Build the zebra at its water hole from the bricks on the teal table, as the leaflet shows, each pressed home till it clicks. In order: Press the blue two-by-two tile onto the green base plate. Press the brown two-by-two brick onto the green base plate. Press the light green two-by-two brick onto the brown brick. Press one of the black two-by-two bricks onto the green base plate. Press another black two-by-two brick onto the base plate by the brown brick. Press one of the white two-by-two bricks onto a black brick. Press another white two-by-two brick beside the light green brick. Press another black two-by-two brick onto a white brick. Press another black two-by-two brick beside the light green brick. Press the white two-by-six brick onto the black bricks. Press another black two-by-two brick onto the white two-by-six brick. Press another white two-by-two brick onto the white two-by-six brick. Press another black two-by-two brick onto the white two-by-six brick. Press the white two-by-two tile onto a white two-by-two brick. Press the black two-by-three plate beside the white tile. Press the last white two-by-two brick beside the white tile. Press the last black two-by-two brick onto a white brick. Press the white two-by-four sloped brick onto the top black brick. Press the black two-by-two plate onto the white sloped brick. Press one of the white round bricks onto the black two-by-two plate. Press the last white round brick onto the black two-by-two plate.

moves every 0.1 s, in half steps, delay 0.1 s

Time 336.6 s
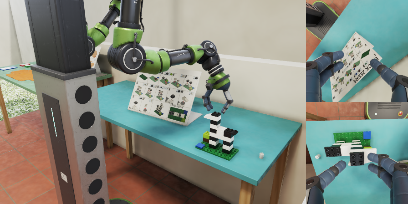C521 R563599487499600502422498562041t500470645i512528646m488528647e477537451 L463544609500600500509500600050t500534645i512467646m488467646e415539539

R526462486500502500500
R557478474500504500500
R585508459500506500500
R603534450497506499500
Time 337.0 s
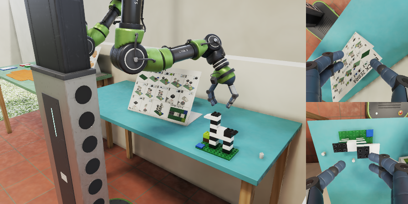C521 R569593484499600502423498563043t500469645i512530646m488530646e478538453 L463544609500600500509500600050t500534645i512467646m488467646e415539539

R611552444497508499500
R611562444497508499500
R608572446499508498500
R602582448498508497500
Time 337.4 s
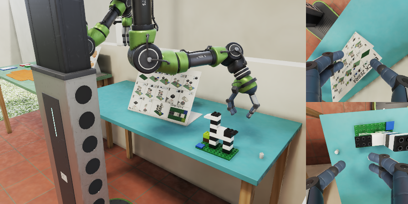C521 R588602475499600502426498567043t500469645i512530646m488530646e491539460 L464544609500600500509500600050t500534645i512467646m488467646e415539539

R592594454498508497500
R580604462498508497500
R559610470499508498500
R541606479499506498500
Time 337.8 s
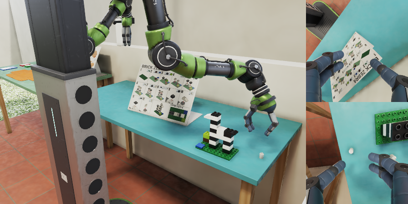C521 R604618467499600501429499570043t500469645i512530646m488530646e508538464 L463544608500600500509500600050t500534645i512467646m488467646e415539539

R521588489499506498500
R508562495
R501534497
R497514499
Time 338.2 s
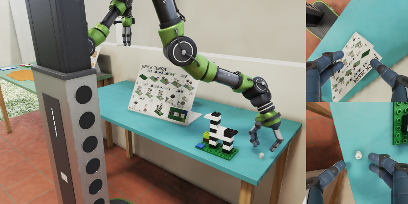C521 R608632465499600500431499572043t500469645i512530646m488530646e521535465 L464544608500600500509500600050t500534645i512467646m488467646e415539539

hold
hold
hold
hold
hold
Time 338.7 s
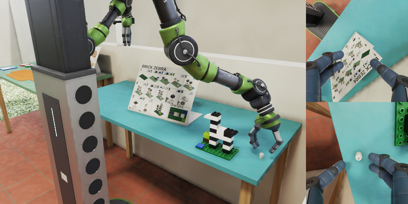C521 R608634465500600500431500573043t500469645i512530646m488530646e522534465 L464544608500600500509500600050t500534645i512467646m488467646e415539539

R497512499t500505500i500495500m500495500
R498526501
R500538500
R500540500t500504500i500495500m500495500
R499530498t500504500i500495500m500495500
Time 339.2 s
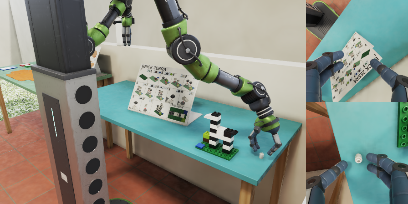C521 R608637465500600500431500573036t500473645i512526646m488526646e525533466 L463544608500600500509500600050t500534645i512467646m488467646e415539539

Rt500504500
Rt500504500i500495500m500495500
Rt500504500i500495500m500495500
Rt500504500
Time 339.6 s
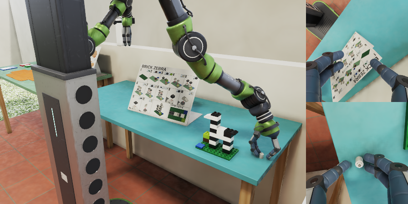C521 R608641466500600500431500573026t500478645i512521646m488521646e529531467 L464544608500600500509500600050t500534645i512467646m488467646e415539539

Rt500504500i500495500m500495500
Rt500504500i500495500m500495500
Rt500504500m500495500
Rt500504500i500495500m500495500
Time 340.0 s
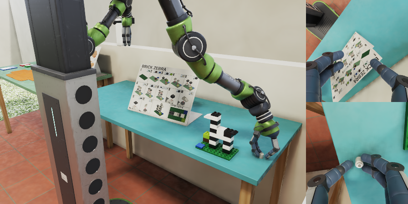C521 R608641465500600500431500573015t500483645i512515646m488515646e529532467 L463544608500600500509500600050t500534645i512467646m488467646e415539539

Rt500504500i500495500m500495500
Rt500504500i500495500m500495500
Rt500500501i500499500m500499500
R496498500t500503499i500498499m500498499
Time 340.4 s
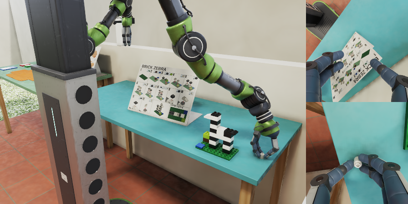C521 R608641465500600500431500573007t500486646i512511647m488511647e529532467 L464544608500600500509500600050t500534645i512467646m488467646e415539539

Rt500507497i500495498m500496498
Rt500509496i500494497m500494497
Ri500494497
Rt500508497i500493497m500493497
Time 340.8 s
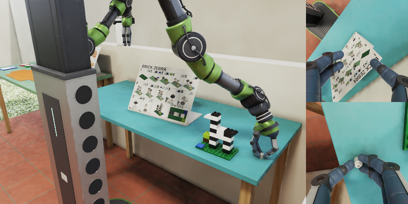C521 R608641466500600500431500573005t500488645i512510646m488510646e529532467 L464544608500600500509500600050t500534645i512467646m488467646e415539539

hold
hold
R499486498
R497472499
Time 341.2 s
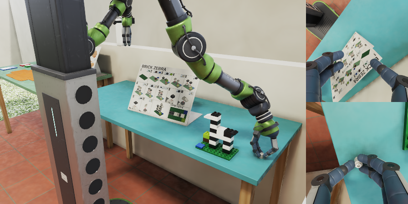C521 R608641466500600500431500573004t500488645i512509646m488510646e529532467 L464544608500600500509500600050t500534645i512467646m488467646e415539539

R496450500500504500500
R491430501500508500500
R483408506503514501500
R469392510504518502500
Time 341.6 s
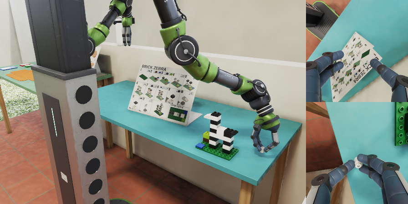C521 R607633466500600500433500575004t500488645i512509646m488510646e523534466 L464544608500600500509500600050t500534645i512467646m488467646e415539539

R452386518504520502500
R439388524504522502500
R425398528505522504500
R416406531505524504500
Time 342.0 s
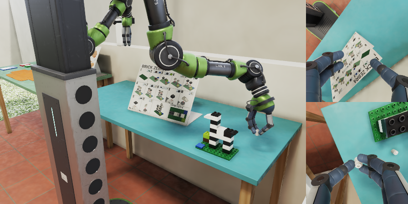C521 R600614469500600502443498582004t500488645i512509646m488510646e509538464 L463544608500600500509500600050t500534645i512467646m488467646e415539539

R406416535505524504500
R403422537505524504500
R397428539505524504500
R395434540505522504500
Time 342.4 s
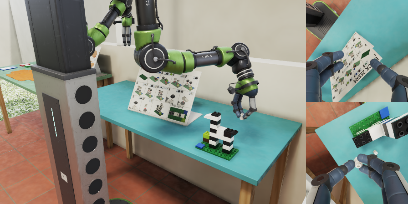C521 R584599475499600505454495589004t500488645i512509646m488510646e496539462 L463544608500600500509500600050t500534645i512467646m488467646e415539539

R399448538503520505500
R408462534503516505500
R430484525502512503500
R456502516501508502500
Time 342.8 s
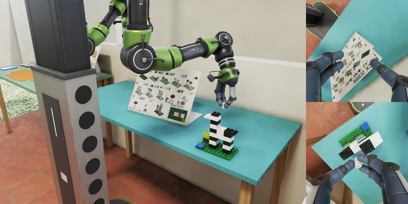C521 R568591481498600507465492593004t500488645i512509646m488510646e486539457 L463544609500600500509500600050t500534645i512467646m488467646e415539539

R476510508501506502500
hold
hold
hold
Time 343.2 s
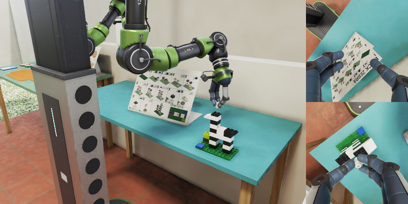C521 R564592483498600508468492594004t500488645i512509646m488510646e483539455 L463545609500600500509500600050t500534645i512467646m488467646e415539539

hold
R498514501497500499500
R497528502494500499500
R497536502494500499500
R498530501
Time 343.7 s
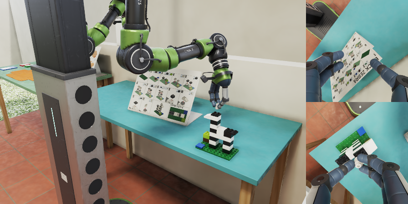C521 R564594483497600507468493595004t500488645i512509646m488510646e483539455 L463544608500600500509500600050t500534645i512467646m488467646e415539539

R498524501
R497516499
R497510499
hold
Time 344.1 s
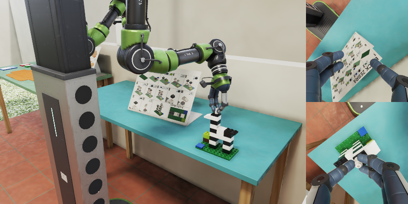C521 R563598483498600505468494595004t500488645i512509646m488510646e483539455 L463544609500600500509500600050t500534645i512467646m488467646e415539539

hold
Ri500495499m500492497
hold
hold
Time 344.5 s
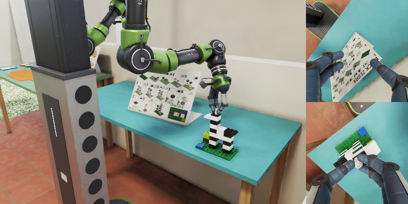C521 R563599483498600505468494595004t500488645i512509646m488510646e483539455 L463544609500600500509500600050t500534645i512467646m488467646e415539539

R499496498
R499492498
R501492497
R501496497499500503500
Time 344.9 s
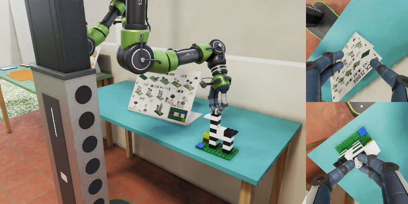C521 R563599484498600505468494595004t500488645i512509647m488510646e483539455 L463545609500600500509500600050t500534645i512467646m488467646e415539539

R501504497
R499508498
hold
R499504498
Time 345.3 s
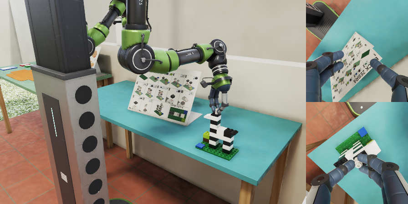C521 R564599483497600505468494595004t500488645i512509647m488510646e484539456 L463544609500600500509500600050t500534645i512467646m488467646e415539539

hold
hold
hold
R499504498
R499506498
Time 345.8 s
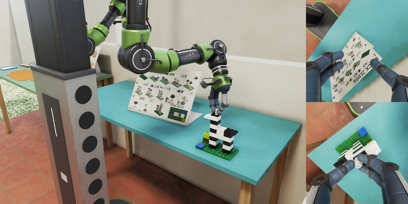C521 R564599483497600505468494595004t500488645i512509647m488510646e484539456 L463544609500600500509500600050t500534645i512467646m488467646e415539539

R499510498
R499510498
hold
hold
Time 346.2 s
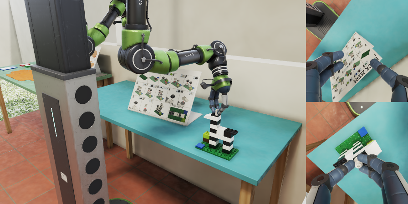C521 R564600483497600505468494595004t500488645i512509647m488510646e484539456 L463544609500600500509500600050t500534645i512467646m488467646e415539539

R499504498
R499500498
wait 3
R499500498t500504499i500497499m500496499
R499498498t500501500i500499500m500499500
Rt500498500i500502500m500501500
R499496498t500497500i500503500m500503500
R499488498t500496500i500504500m500504500
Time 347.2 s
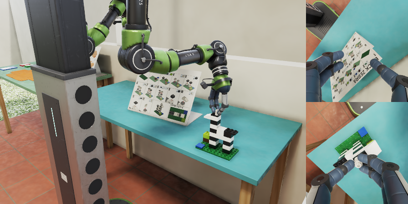C521 R564600483497600505468494595006t500487645i512510647m488511647e484539456 L463544609500600500509500600050t500534645i512467646m488467646e415539539

R497476499t500492500i500510500m500509500
R497462499t500491500i500513499m500511499
R501456502i500509500m500508500
R522476517500498500500
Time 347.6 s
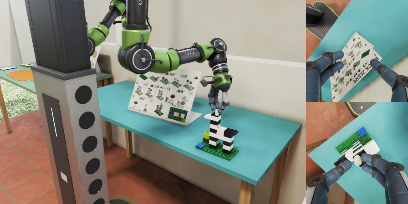C521 R564597483497600505468494595021t500480645i512518647m488519647e484539456 L463544609500600500509500600050t500534645i512467646m488467646e415539539

R543506534499498498500
R563542552
R573566560496498498500
R576582561496496498500
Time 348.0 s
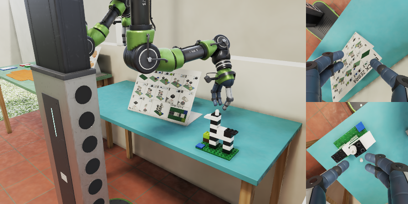C521 R569596488497600504467495594029t500476645i512523647m488523647e491539459 L463544608500600500509500600050t500534645i512467646m488467646e415539539

R574592558
R566600546498496497500
R556606533497496495500
R541608517
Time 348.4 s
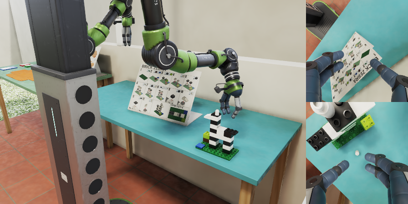C521 R581609497497600502466497594029t500476645i512523647m488523647e506538469 L464544609500600500509500600050t500534645i512467646m488467646e415539539

R525604506498496497500
R511582498
R502558496
R501530497501500497500
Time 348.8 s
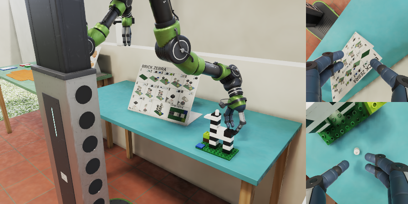C521 R589629500499600500463500593029t500476645i512523647m488523647e517535476 L463544609500600500509500600050t500534645i512467646m488467646e415539539

hold
hold
R497498499
hold
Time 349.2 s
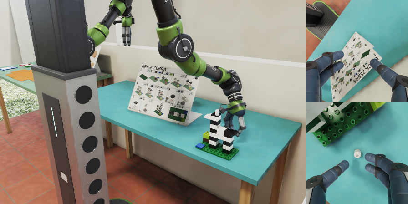C521 R589633500500600500463500593029t500476645i512523647m488523647e519534477 L463544608500600500509500600050t500534645i512467646m488467646e415539539

hold
R499512498t500504500i500495500m500495500
R499526498
R499538498t500504500i500494500m500495500
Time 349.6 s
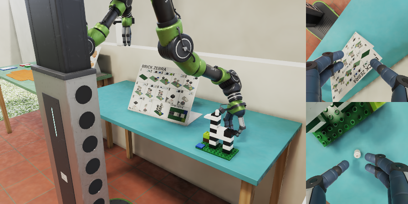C521 R589634500500600500463500593028t500477645i512522647m488522647e519534477 L463544609500600500509500600050t500534645i512467646m488467646e415539539

R499542498t500504500i500494500m500495500
R497530499t500504500i500494500m500495500
Rt500504500i500494500m500495500
Rt500504501i500494500m500495500
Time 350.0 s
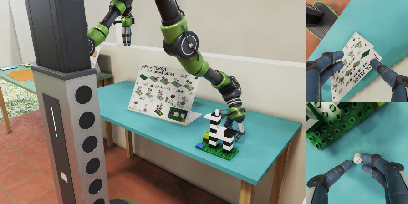C521 R589641500500600500463500593016t500482645i512515647m488516647e525531480 L463544609500600500509500600050t500534645i512467646m488467646e415539539

Rt500504501i500494500m500495500
Rt500499500i500499500m500495500
Rm500494500
R499500498m500494500
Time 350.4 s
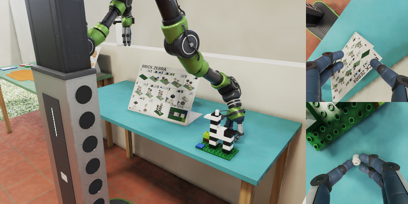C521 R589641500500600500463500593010t500485646i512512648m488511647e525531481 L463544608500600500509500600050t500534645i512467646m488467646e415539539

Rt500504499i500496499m500499499
Rt500508498i500493498m500498498
Rt500509497i500493497
R499492498t500507498i500492497m500498499
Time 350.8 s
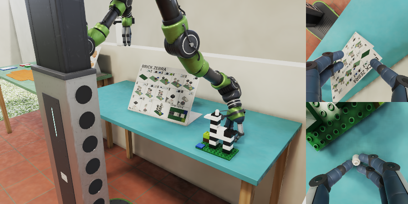C521 R589641500500600500463500593007t500485645i512512647m488506646e525531481 L463544609500600500509500600050t500534645i512467646m488467646e415539539

R497482499
R498462504i500491496
R496440512503498501500i500490496
R490412518503496501500
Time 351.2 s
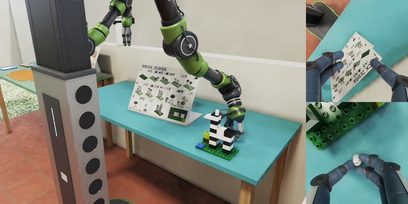C521 R589639500500600500463500593004t500487645i512512648m488504645e523532479 L464544609500600500509500600050t500534645i512467646m488467646e415539539

R481390519504494502500t500506497m500499499
R471376506504494502500t500507497i500489496m500498499
R460372485506494501500
R448378462507494503500
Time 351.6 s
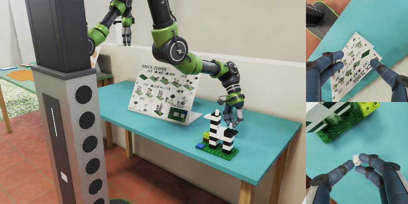C521 R586622503499600502461498592004t500487645i512512647m488503644e512536473 L463544609500600500509500600050t500534645i512467646m488467646e415539539

R438388442507494503500
R434402433505494504500
R431414432505494504500
R438430442505494504500
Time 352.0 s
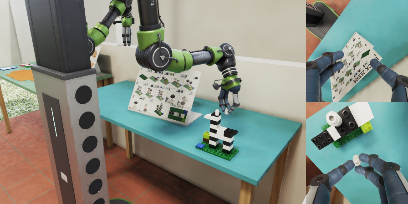C521 R577602496498600506458494590003t500487645i512512647m488502644e497539463 L463544608500600500509500600050t500534645i512467646m488467646e415539539

R451450460
R468470475
R484484489
hold
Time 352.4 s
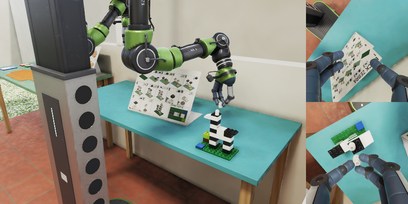C521 R568593488497600508455491589003t500487645i512512647m488502644e487539457 L463544608500600500509500600050t500534645i512467646m488467646e415539539

hold
hold
hold
hold
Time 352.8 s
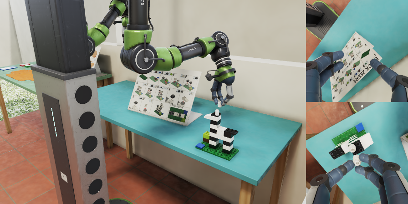C521 R568592487496600508455491589003t500487645i512512647m488502644e486539457 L463544609500600500509500600050t500534645i512467646m488467646e415539539

R500506500498498504500
R500514500495498508500
R501524502495498508500
R500528500
R497528499
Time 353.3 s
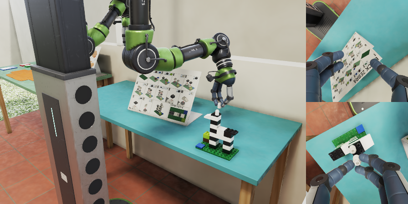C521 R568594487493600506455492589003t500487645i512512647m488502644e488539458 L463544609500600500509500600050t500534645i512467646m488467646e415539539

R495520496t500506498i500488495
R495512496
hold
R499506498
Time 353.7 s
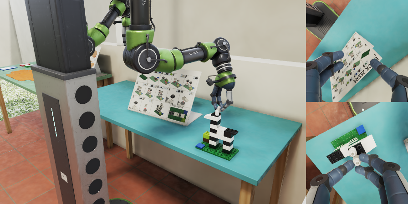C521 R567598487492600505455492589003t500487645i512512647m488502644e488539458 L463544609500600500509500600050t500534645i512467646m488467646e415539539

R499508498
R499508498
hold
hold
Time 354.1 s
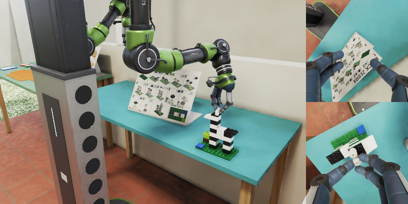C521 R567599487492600505455492589003t500487645i512512647m488502644e488539458 L463544609500600500509500600050t500534645i512467646m488467646e415539539

R497504499
R499508498
R499510498
R499510498
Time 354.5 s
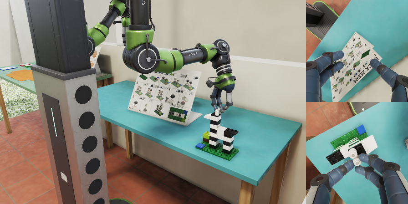C521 R567599487492600505455492589003t500487645i512512647m488502644e488539458 L463544609500600500509500600050t500534645i512467646m488467646e415539539

hold
hold
R499504498
R499500498
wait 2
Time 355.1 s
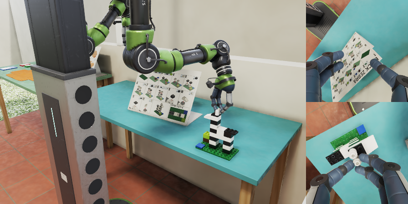C521 R567600487492600505455492589003t500487645i512512647m488502644e488539458 L463545609500600500509500600050t500534645i512467646m488467646e415539539

hold
Rt500503499i500494498
R499498498t500501500i500499500
Rt500498500i500501500m500502500
R499496498t500497500i500502500m500503500
R497488499t500496499i500503499m500505500
R497476499t500492500i500509499m500513501
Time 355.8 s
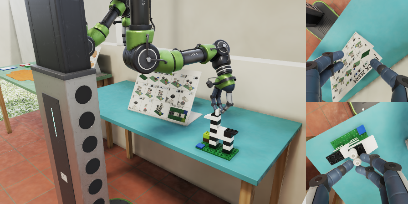C521 R567600487492600505455492589007t500485645i512514648m488504644e488539458 L463544609500600500509500600050t500534645i512467646m488467646e415539539

R497462499t500484501i500516499m500522502
R499450498t500483501i500517500m500524502
R501434497499494498500t500488501m500518502
R500418493498486497500m500510501
